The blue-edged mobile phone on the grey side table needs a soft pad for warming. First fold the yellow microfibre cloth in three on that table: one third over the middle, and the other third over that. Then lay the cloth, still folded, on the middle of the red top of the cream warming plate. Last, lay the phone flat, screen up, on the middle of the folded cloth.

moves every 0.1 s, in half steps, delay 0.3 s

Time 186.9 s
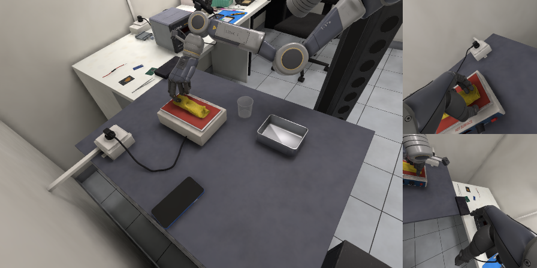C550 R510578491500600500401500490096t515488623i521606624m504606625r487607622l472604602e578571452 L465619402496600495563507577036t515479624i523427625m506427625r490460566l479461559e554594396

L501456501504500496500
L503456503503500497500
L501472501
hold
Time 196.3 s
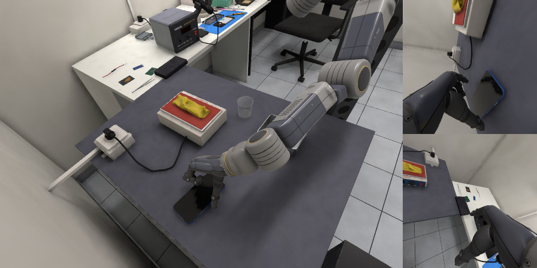C550 R510578491500600500401500490096t515488623i521606624m504606625r487607622l472604602e578571452 L479632313456580459570502428071t515511623i516395624m506456580r490460566l479461559e577589361

hold
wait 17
L503514503t500497501i499503501
L503530503i499504502
L501532504t500497501i500508502
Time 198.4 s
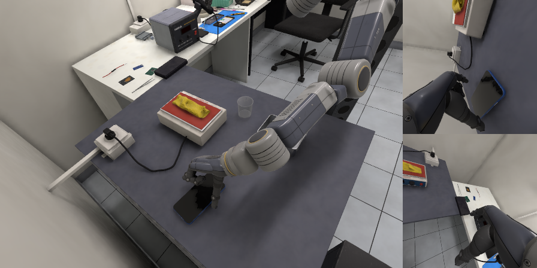C550 R510578491500600500401500490096t515488623i521606624m504606625r487607622l472604602e578571452 L479632313456580459570502428071t515512623i516395624m506456574r490460566l479461559e577589361

L503524503t500498501i500502501
L503518503
L503514503
hold
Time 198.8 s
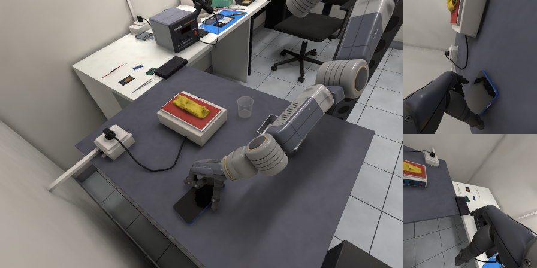C550 R510578491500600500401500490096t515488623i521606624m504606625r487607622l472604602e578571452 L479637313456580459570502428066t515509624i515400625m506456574r490460566l479461559e576589362

hold
Lt502498501
Lt502494501i500501500
Li500502500
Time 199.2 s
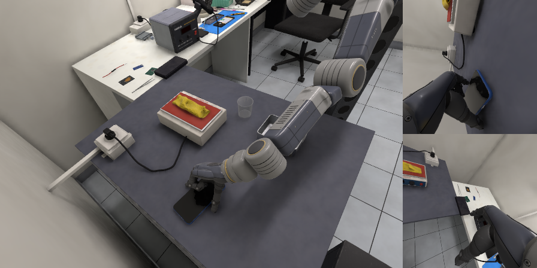C550 R510578491500600500401500490096t515488623i521606624m504606625r487607622l472604602e578571452 L479640313456580459570502428065t513509624i515400626m506456574r490460566l479461559e575589363

Lt502496501
Li501500499
Lt502498500i501499499
Li501498499
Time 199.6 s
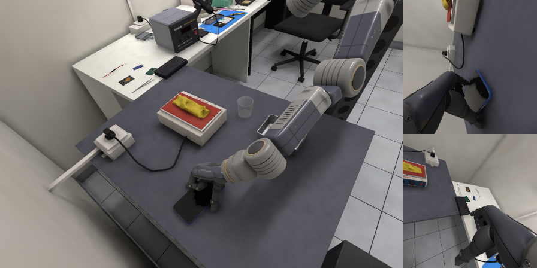C550 R510578491500600500401500490096t515488623i521606624m504606625r487607622l472604602e578571452 L479640313456580459570502428062t513507624i514403626m506456574r490460566l479461559e575588363

Lt502497501i500498500
Lt503485503i501510501m500500498r500499498l500500498
Lt503474503i501521502m500500497r500500497l500500497
Lt503472502i502524501m500500497r500500497
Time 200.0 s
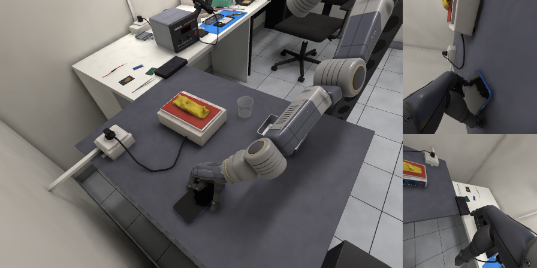C550 R510578491500600500401500490096t515488623i521606624m504606625r487607622l472604602e578571452 L479640313456580459570502428061t513507624i515406627m506456574r490460566l479461559e575588363

Li502519500m500500497r500500497l501500497
Lm500500497r500500497
Lt504481500m500500497r500500497l501499498
Lm500500497r500500497l500500498
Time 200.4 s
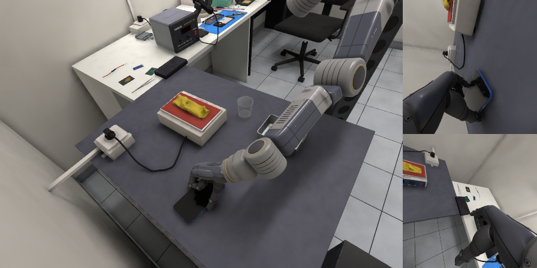C550 R510578491500600500401500490096t515488623i521606624m504606625r487607622l472604602e578571452 L478640313455579459570502428046t512496626i514412628m506456571r490460563l479461557e575588362

Lm500500497l500500498
Lm500500497r500499497l500500498
hold
Lm500499497l500499499
